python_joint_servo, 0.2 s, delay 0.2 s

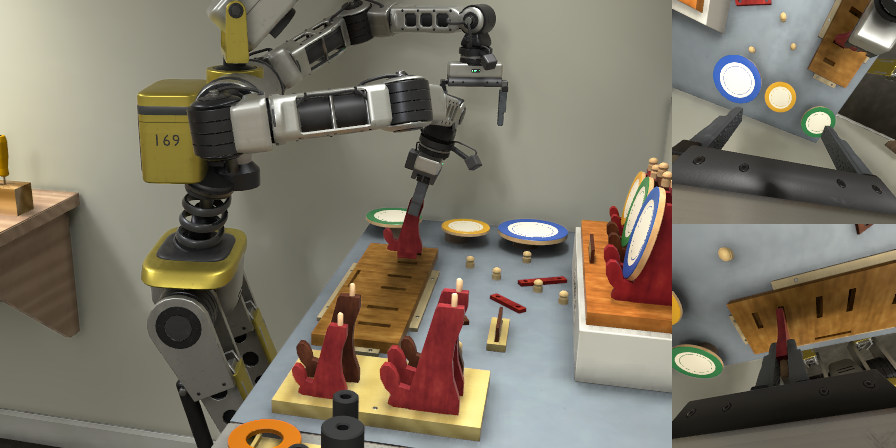R joints 97 -8 -105 70 -62 78 83, 378 115 140, -26 6 -96, -20 -98 0, 11. L joints 121 44 -114 81 -68 92 122, 500 280 291, 0 0 -100, -100 0 0, 110. Torso joints 437. Base. Camera 296 -1525 640, -5 95 -31, 100 5 0
right.servo_j([1.692, -0.131, -1.838, 1.223, -1.085, 1.368, 1.457])
right.gripper.move(0.011)
left.servo_j([2.117, 0.772, -1.996, 1.407, -1.190, 1.613, 2.129])
left.gripper.move(0.110)
torso.move(0.437)
base.move(0.000, 0.000, 0.000)

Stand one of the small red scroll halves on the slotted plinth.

right.servo_j([1.663, -0.134, -1.858, 1.214, -1.103, 1.346, 1.446])
right.gripper.move(0.000)
